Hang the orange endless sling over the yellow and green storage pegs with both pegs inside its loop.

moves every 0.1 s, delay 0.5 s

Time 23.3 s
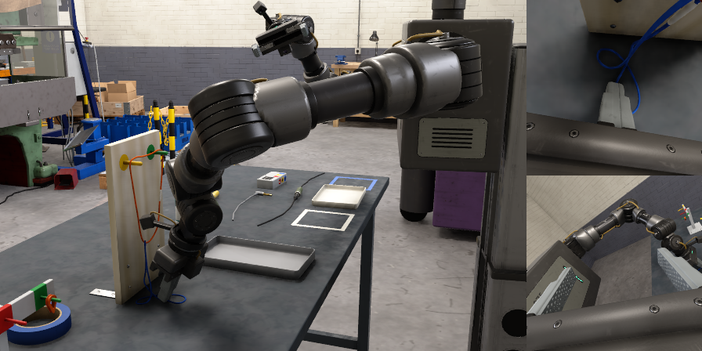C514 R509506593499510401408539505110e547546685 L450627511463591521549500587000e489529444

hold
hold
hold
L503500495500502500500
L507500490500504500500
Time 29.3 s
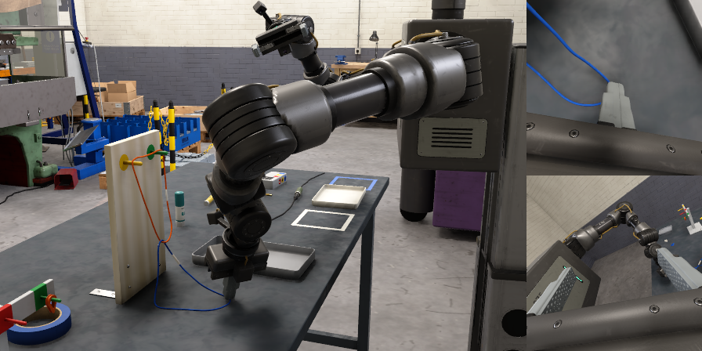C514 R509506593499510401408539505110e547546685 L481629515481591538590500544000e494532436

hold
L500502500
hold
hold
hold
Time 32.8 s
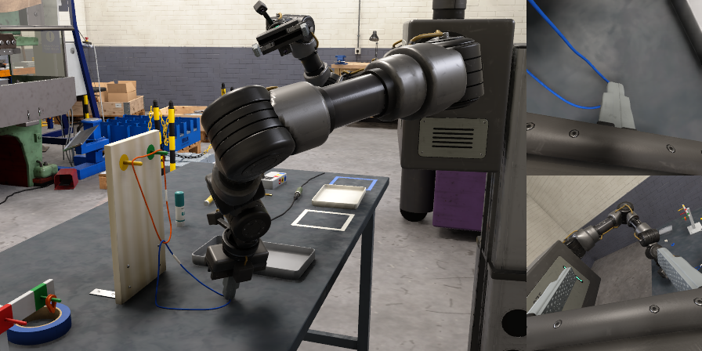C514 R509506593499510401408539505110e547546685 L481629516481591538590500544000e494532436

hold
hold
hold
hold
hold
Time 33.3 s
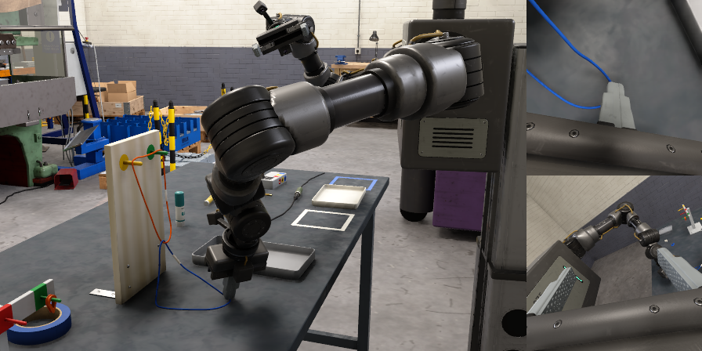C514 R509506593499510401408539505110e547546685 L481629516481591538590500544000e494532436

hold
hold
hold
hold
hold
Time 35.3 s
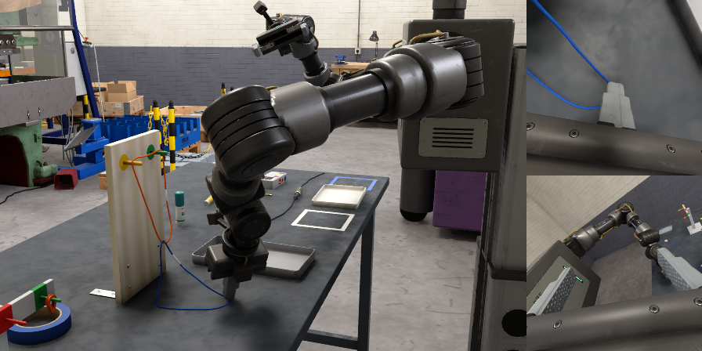C514 R509506593499510401408539505110e547546685 L481629516481590538590500544000e494532436

hold
hold
hold
hold
hold
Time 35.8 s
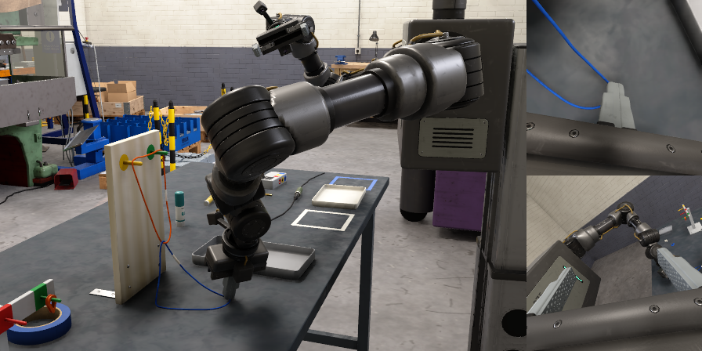C514 R509506593499510401408539505110e547546685 L481629516481590538590500544000e494532436

hold
hold
hold
hold
L500500500
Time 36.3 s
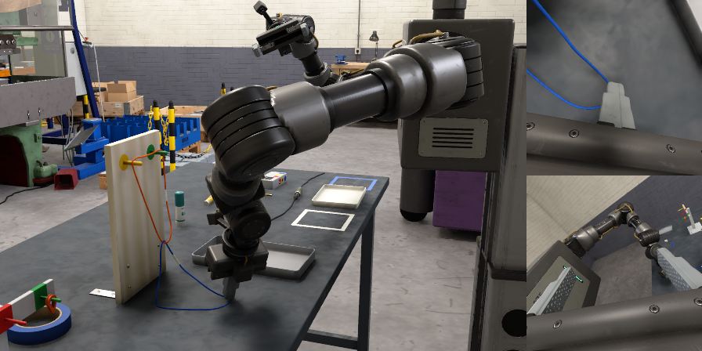C514 R509506593499510401408539505110e547546685 L481629516481590538590500544000e494532436

hold
hold
hold
hold
L500500500
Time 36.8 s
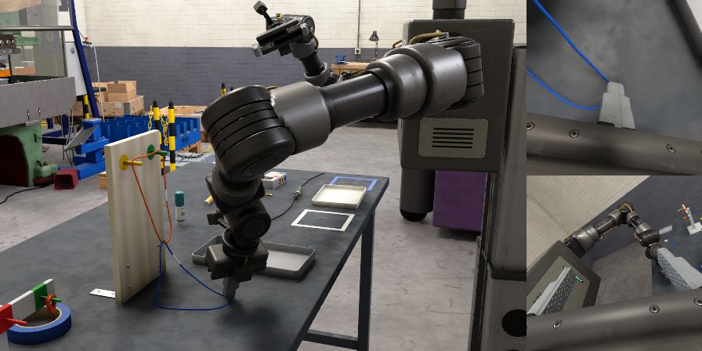C514 R509506593499510401408539505110e547546685 L481629516481591538590500544000e494532436

hold
hold
hold
L500501500500500500513
hold
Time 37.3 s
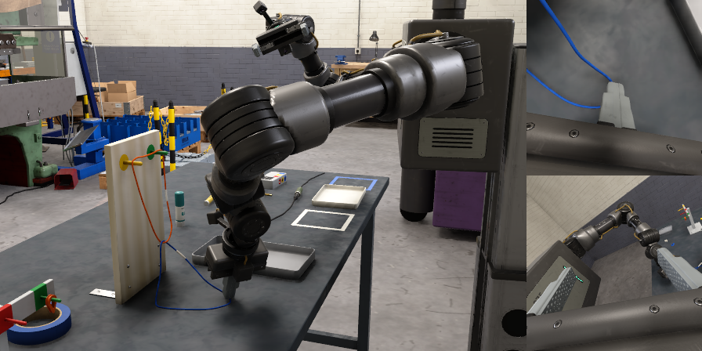C514 R509506593499510401408539505110e547546685 L481629516481591538590500544000e494532436

L500502499
hold
L500499499
L500493499
L500484499500500500510
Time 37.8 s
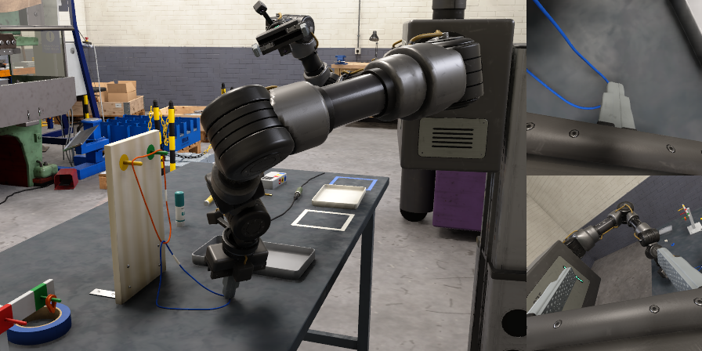C514 R509506593499510401408539505110e547546685 L481629516481591538590500544000e494532436

L500476498500499500500
L501469496499496499518
L502462492498493499500e500471495
L503458488498491499524e501464494
L503455487498490499500
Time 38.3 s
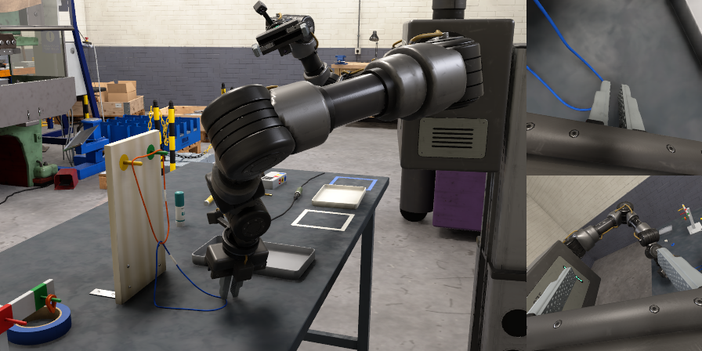C514 R509506593499510401408539505110e547546685 L481627516481591538590500544020e494530435

L503456487498490498520
L502460488498491498500
L502468490498492499505
L501478493499495499500
L500487496499497499500
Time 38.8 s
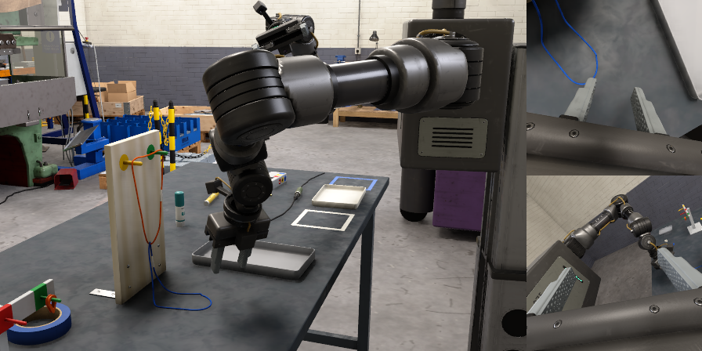C514 R509506593499510401408539505110e547546686 L482608512478591534585500553061e495514432

hold
hold
L500500500
hold
hold
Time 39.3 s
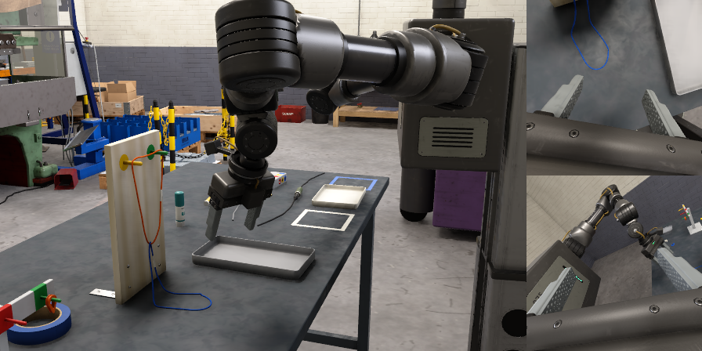C514 R509506593499510401408539505110e547546686 L483590507476593529577500564080e498502430

hold
hold
hold
L497505501499499500495
L493511502498498499482
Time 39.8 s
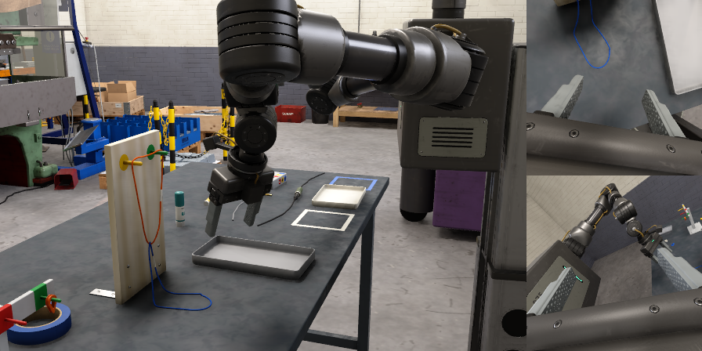C514 R509506593499510401408539505110e547546686 L483590506476593528576500565080e498502430

L488517504497497497500
L484523505497496496481
L479530506495496495500e484511524
L476535507494495495480e481513533
L477535507494494495500
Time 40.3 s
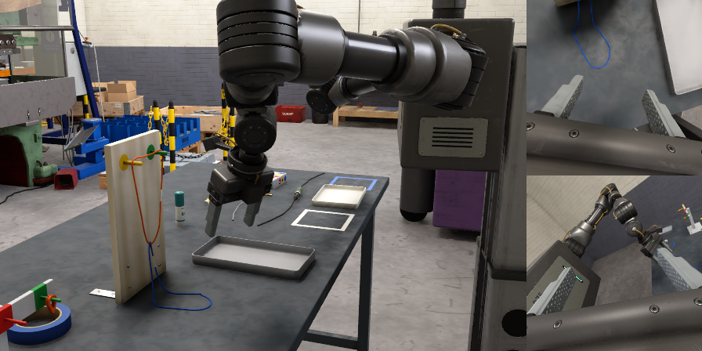C514 R509506593499511401408539505110e547546686 L482591506476593527576500565069e496503432

L479533506495494495493
L484529504496496496500
L489525503496497497500
L493523502497498497500
L495522502497498498500
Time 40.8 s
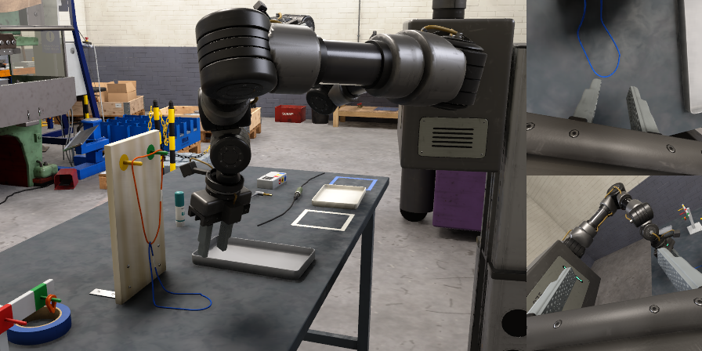C514 R509506593499511401408539505110e547546686 L471606510483597517570500571028e487510446

L496520502498498498500
L497519501498498498500e497511512
L498515500e498507509
L500510500500500500507
L504506499500500500500
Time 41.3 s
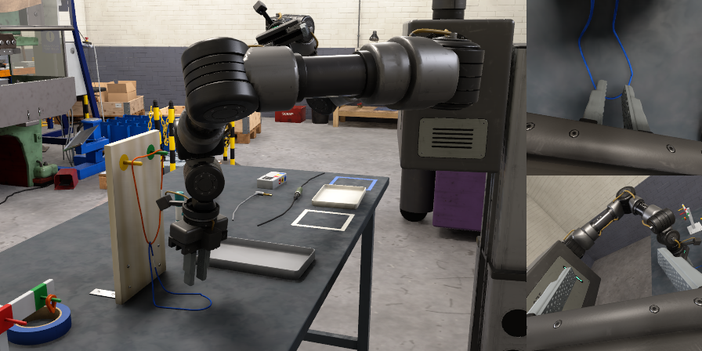C514 R509506593499511401408539505110e547546685 L465621511489599509565500576022e483519456

L509503498500500500519
L511500497
L511499497500500500512
L511500497
L512500497500500500512
